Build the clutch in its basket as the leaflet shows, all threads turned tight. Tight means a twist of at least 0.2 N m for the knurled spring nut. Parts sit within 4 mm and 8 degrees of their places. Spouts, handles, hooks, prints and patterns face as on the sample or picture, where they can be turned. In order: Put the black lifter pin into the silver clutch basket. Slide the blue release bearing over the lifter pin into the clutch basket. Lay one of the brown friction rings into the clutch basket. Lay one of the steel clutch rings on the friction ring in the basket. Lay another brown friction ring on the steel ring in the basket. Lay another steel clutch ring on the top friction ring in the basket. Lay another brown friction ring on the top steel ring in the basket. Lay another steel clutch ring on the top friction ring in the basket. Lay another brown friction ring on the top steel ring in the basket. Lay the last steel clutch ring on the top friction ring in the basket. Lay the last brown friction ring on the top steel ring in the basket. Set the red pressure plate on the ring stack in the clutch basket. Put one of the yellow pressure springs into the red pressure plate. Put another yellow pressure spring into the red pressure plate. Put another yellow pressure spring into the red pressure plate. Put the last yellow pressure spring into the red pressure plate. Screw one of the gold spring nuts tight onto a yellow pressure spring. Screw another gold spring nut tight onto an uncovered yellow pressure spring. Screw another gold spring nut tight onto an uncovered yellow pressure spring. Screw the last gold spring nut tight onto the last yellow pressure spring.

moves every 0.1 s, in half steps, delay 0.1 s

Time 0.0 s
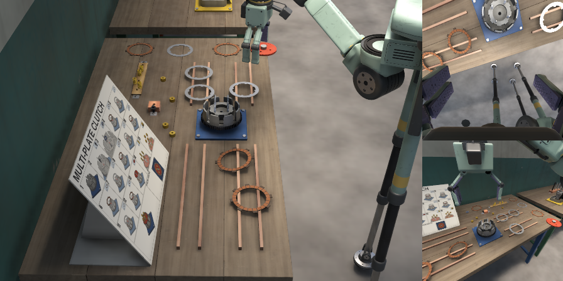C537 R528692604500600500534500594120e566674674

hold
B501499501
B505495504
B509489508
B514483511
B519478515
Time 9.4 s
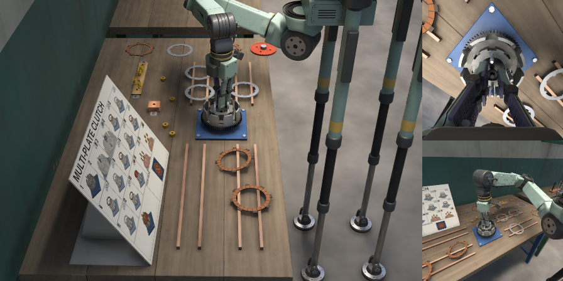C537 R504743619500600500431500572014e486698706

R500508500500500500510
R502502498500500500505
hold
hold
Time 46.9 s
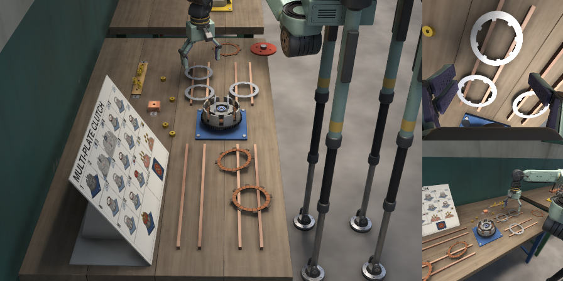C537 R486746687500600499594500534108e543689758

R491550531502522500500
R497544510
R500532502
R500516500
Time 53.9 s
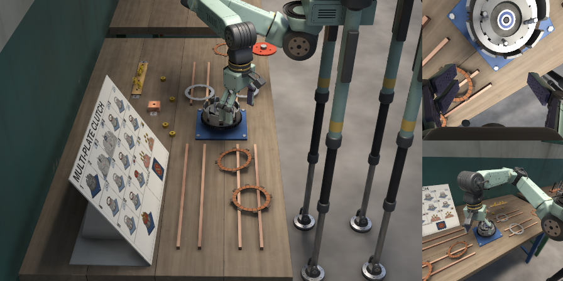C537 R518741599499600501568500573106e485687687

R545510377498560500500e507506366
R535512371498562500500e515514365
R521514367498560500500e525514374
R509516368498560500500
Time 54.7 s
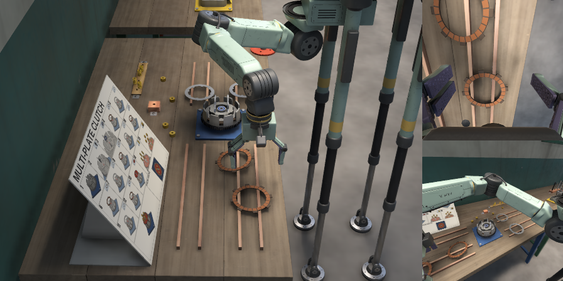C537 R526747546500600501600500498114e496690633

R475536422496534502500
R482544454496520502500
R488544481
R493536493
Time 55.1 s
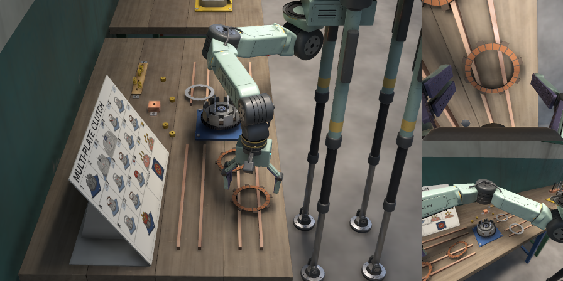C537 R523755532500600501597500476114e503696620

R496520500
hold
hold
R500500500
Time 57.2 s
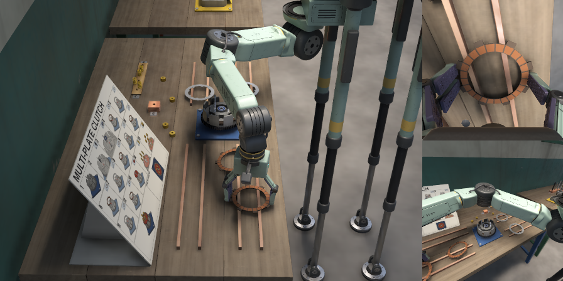C537 R522762531500600500597500477102e502699620

hold
hold
hold
R500488502
R497474506
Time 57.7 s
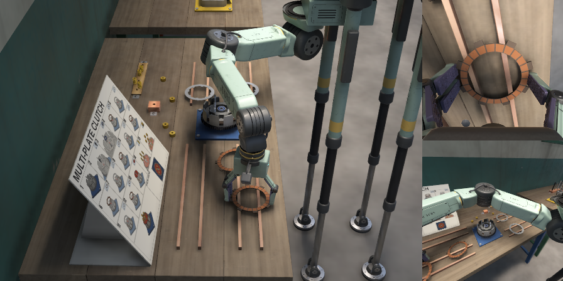C537 R522762532500600500597500477102e502699620

R482464527500502500500
R462466551
R441464579500504500500
R430464594500504498500
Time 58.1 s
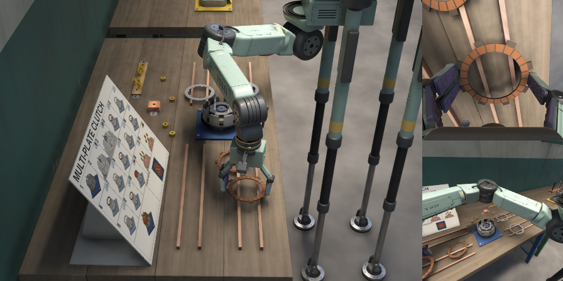C537 R517755539500600499597500476102e496694630

R425466602502506498500
R421470608502506498500
R421472608502504500500
R418472609502504500500
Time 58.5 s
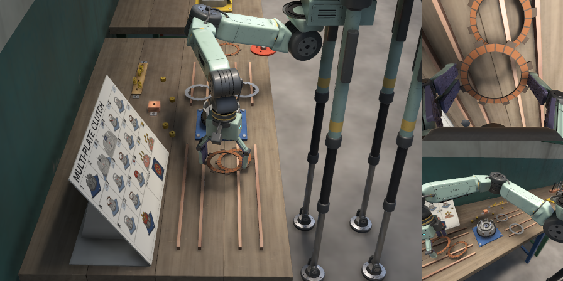C537 R503749557500600499596500472102e489690647

R421472608502506500500
R421474608502506500500
R421474608502504498500
R418476609502504498500
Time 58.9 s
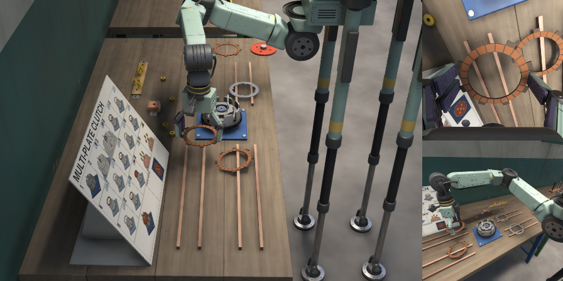C537 R486743580500600499595500469102e485687670

R418478609502506500500
R421480608500506500500
R423482606502506500500
R421484606502506500500
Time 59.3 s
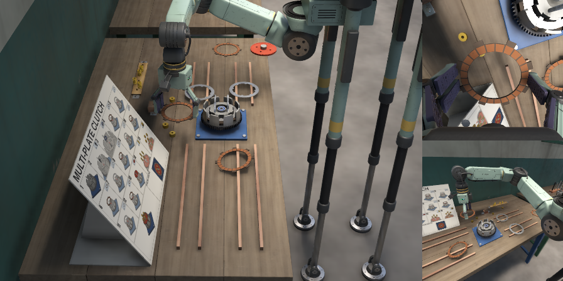C537 R469738602500600499594500465102e486687691

R427488598
R439494585500504500500
R455500560
R473506536
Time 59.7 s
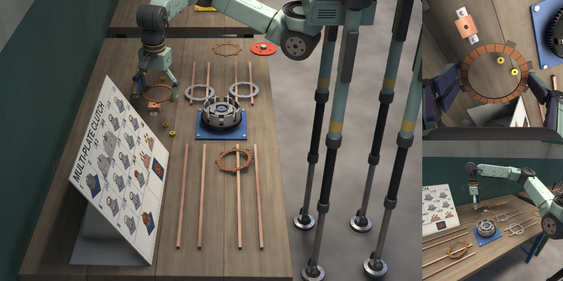C537 R454735623501600500593499462102e489688705

R489506515
hold
hold
hold
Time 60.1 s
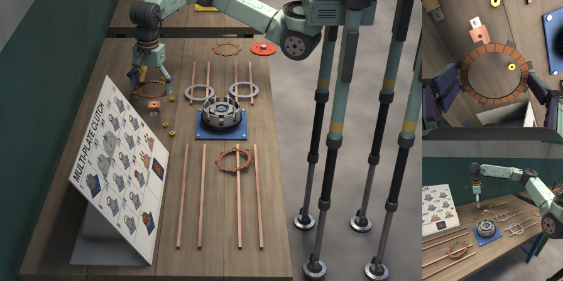C537 R450736627500600500592500462102e490689708

hold
B499500500
B493502500
B480504500
B465506499
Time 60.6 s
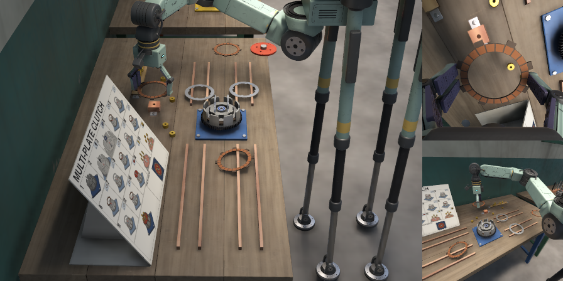C537 R452737627501600500592499462102e491689707

B453508499
B445510499
B439512499
B438512498
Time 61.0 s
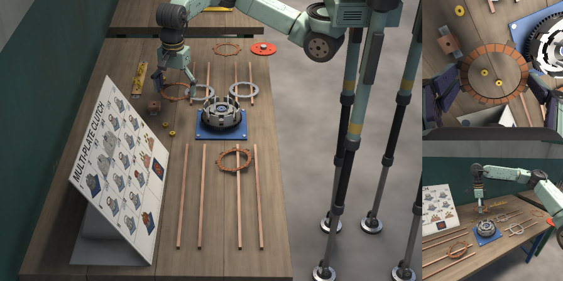C537 R472736624500600500592499461102e509689704

B439511498
B446510499
B456508499
B468506499
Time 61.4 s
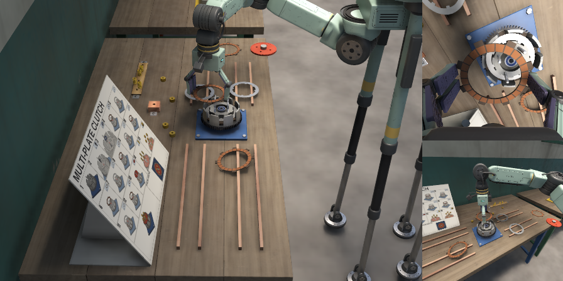C537 R497736620500600500592500461102e534689700

B482503500
hold
hold
hold
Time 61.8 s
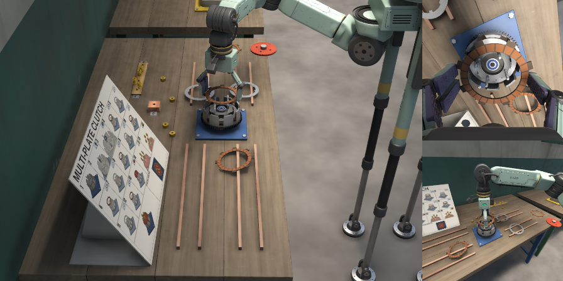C537 R503736619500600500592500461102e543689698

hold
hold
hold
hold
R500506502
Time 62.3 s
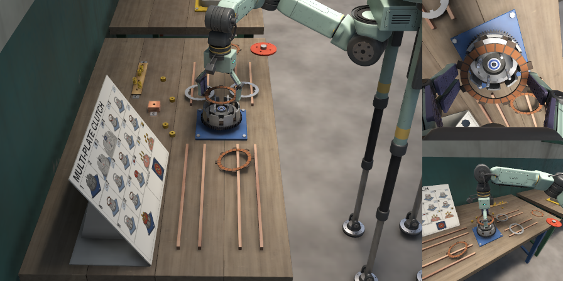C537 R503736619500600500592500461102e543689698

R502516502
R502528502
R500534500
R500534500
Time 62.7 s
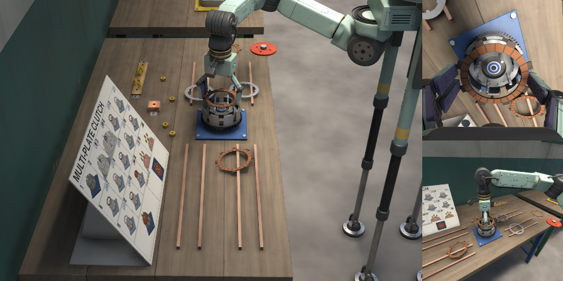C537 R503740619500600500592500461102e543690699

R500528500
R500518500
R500508500500500500510
R500502500500500500508
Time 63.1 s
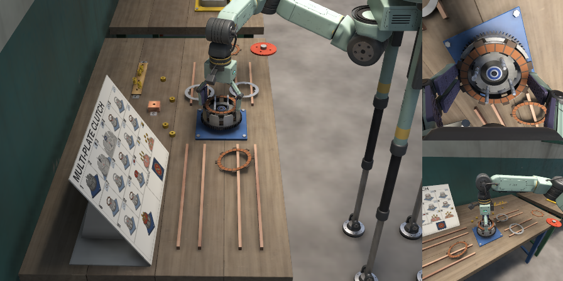C537 R503745619500600500592500461102e542693700

hold
hold
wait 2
R500488500
R501476508
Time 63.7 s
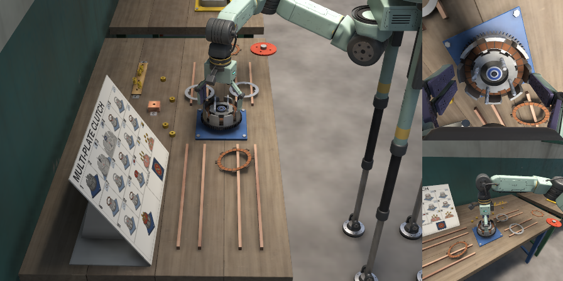C537 R503746619500600500592500461110e542693700

R501474534500496500500
R500484566500492500500
R492498600500488500500
R482510615500484500497
